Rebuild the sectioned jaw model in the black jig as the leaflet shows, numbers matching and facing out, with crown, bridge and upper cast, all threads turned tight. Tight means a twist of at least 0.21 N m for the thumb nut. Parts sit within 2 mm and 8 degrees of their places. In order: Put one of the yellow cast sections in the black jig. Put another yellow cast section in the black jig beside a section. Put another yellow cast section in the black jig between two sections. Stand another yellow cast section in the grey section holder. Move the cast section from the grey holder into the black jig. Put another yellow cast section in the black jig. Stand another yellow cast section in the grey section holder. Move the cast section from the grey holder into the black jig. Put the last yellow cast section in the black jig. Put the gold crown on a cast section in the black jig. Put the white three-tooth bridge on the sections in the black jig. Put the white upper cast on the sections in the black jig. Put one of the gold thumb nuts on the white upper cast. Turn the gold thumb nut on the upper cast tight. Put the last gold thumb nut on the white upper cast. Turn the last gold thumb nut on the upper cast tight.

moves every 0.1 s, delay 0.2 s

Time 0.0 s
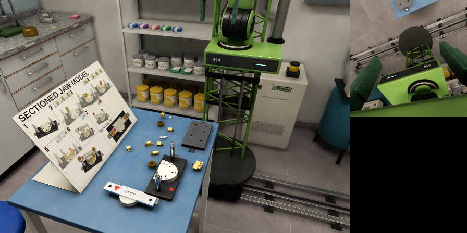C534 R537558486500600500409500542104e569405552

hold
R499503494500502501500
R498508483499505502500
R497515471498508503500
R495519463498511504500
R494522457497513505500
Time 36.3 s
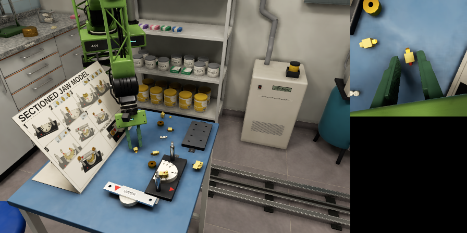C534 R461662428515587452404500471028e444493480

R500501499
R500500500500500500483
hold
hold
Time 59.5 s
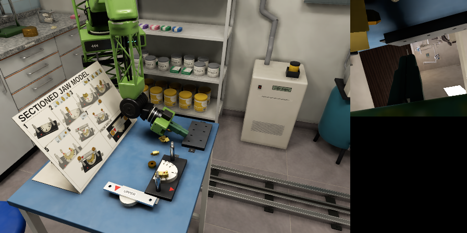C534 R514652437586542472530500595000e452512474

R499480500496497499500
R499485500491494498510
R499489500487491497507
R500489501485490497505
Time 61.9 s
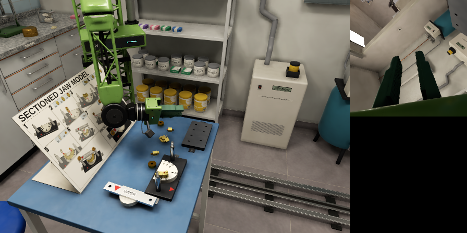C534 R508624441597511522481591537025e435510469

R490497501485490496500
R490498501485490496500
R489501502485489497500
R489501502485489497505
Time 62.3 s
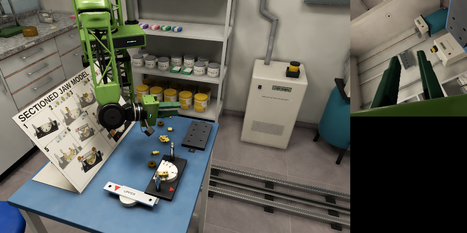C534 R505622442593513534482598512029e433510468

R490503501485489497500
R490504501484490497500
R490505501484490497500
R490506501485489497504
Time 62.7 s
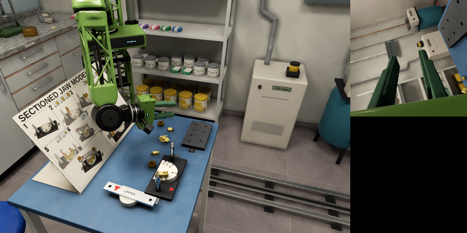C534 R500623443587518545486598487034e431510468

R491508500485489497500
R492509500485490497500
R493508501485490497500
R494508501485489497505
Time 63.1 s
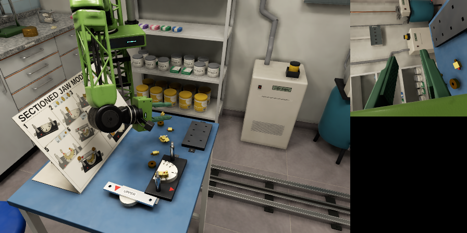C534 R496626443581525553495593463038e430511467

R495509501485489497500
R495510500484490497500
R495510500484490497500
R495510500485489497504
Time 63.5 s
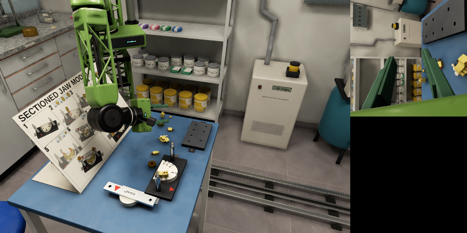C534 R493629443573534559507582444043e431511467

R495511500485489497500
R495512500485490497500
R496512500484490497500
R496513499484489497505
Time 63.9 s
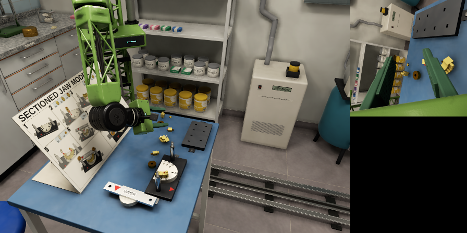C534 R491634443566545561521567428047e433510468

R496513499485489497500
R496513499485490497500
R496513499484490497500
R497513498484490497504
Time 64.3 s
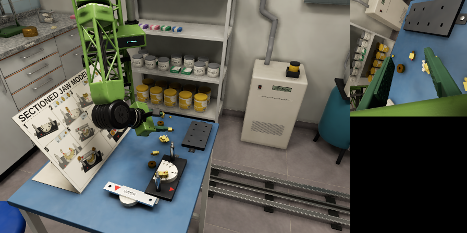C534 R489639443559555559536548420052e434509469

R497513498485490497500
R496513498485489497500
R496513498484489498500
R497513498484490498504
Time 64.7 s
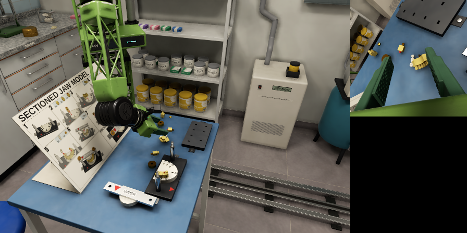C534 R487645442554565553550526418056e436507470

R498512498486491497500
R498510498488492498500
R498506499492495499500
hold
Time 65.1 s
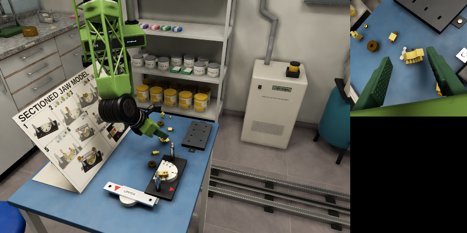C534 R486650441549574546563506423060e437506471

hold
hold
hold
hold
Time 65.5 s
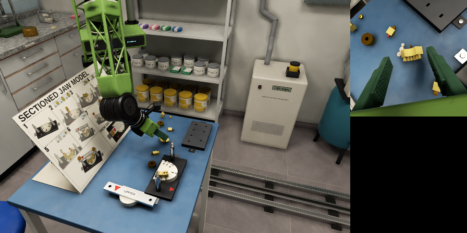C534 R485652441548577543567500425060e438505472

R504507501500502500500
R507513503500504500500
R508516504500504500500
R506515503500504500500
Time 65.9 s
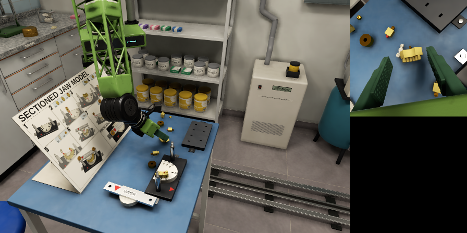C534 R487654442549577542565500424060e438505472

R503515502
R501513501500501500490
R501508501
R501503501
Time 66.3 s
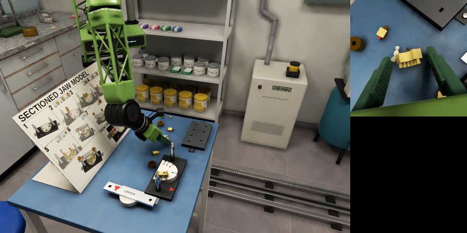C534 R489660443550577540562500421060e440510470

R501501500
R501501500500500500460
R500501500500500500460
R500500500500500500490
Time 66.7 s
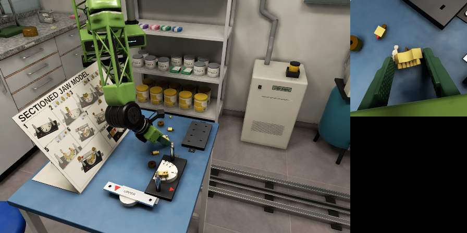C534 R489662443550577539562500421048e441511470

R500500500500500500490
R500500500500500500490
hold
hold
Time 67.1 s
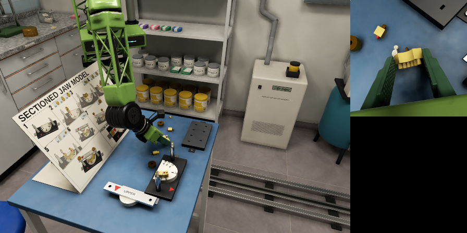C534 R489662443550577539562500421044e441511470

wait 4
R500500501
hold
hold
hold
R500490500
R500480500501500500500
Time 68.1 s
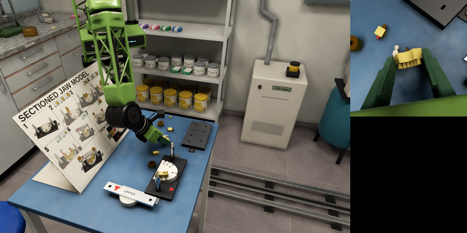C534 R489662443550577540562500421044e441511470

R502475500503502500500
R504479500506504500500
R504486501510508500500
R503491502513511501500
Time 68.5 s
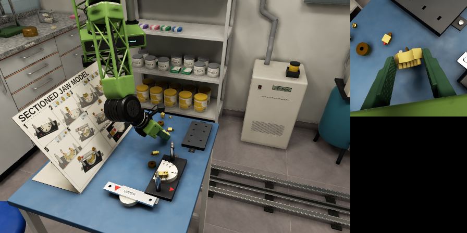C534 R490654443551576541560502420044e440506472

R503493501514512501500
R504492501515512501500
R504491501515512501500
R505491501514512501500
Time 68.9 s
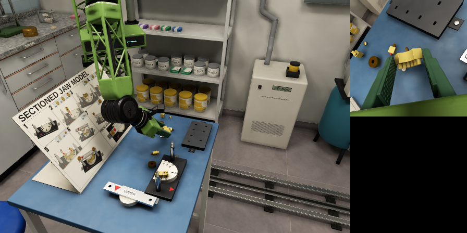C534 R491650444557568545546519413044e438507471

R506490501514512501500
R506489501515512501500
R505489500515512501500
R505490500515512501500
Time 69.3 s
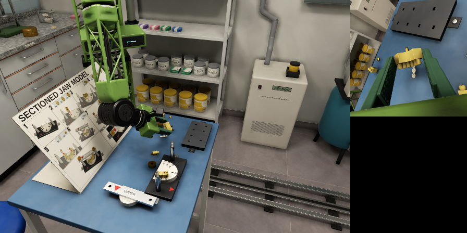C534 R493645444564560548530539413044e437508470

R505490500514512501500
R505490500514512501500
R505489500515512501500
R505489499515512501500
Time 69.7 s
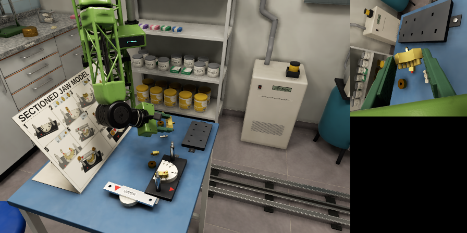C534 R496641444572550548514558419044e435509469

R505490499514512501500
R505490499514512501500
R505491499515512501500
R505492499515512501500
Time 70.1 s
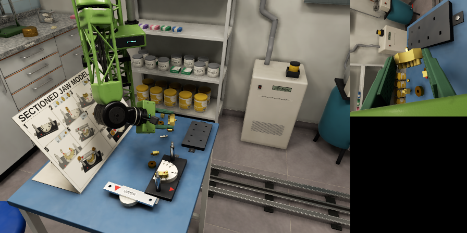C534 R498636444579542544499574433044e434509469

R505492499514512501500
R505492499514512501500
R505494498514512501500
R505495498515512501500
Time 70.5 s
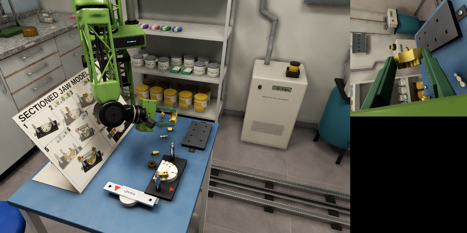C534 R500633443586534538487586452044e433508469

R505495498515512501500
R505495498514512501500
R505496499514512501500
R504496498514512501500
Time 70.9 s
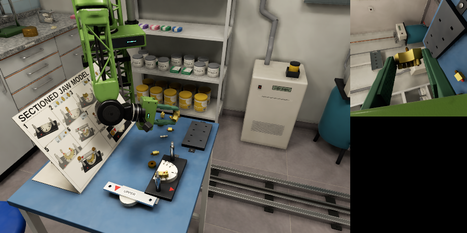C534 R502631442592528529478594475044e432507469

R504497498515512502500
R504498497515512502500
R505499498514512501500
R504499497514512501500
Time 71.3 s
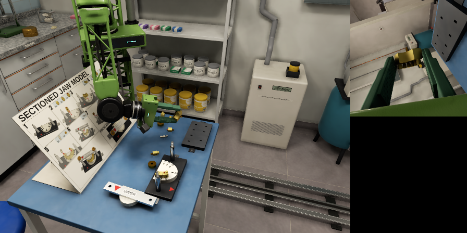C534 R504629442595526518474597500044e433505470

R504500498514512501500
R504501498514513502500
R504502497514513502500
R504502498514512501500
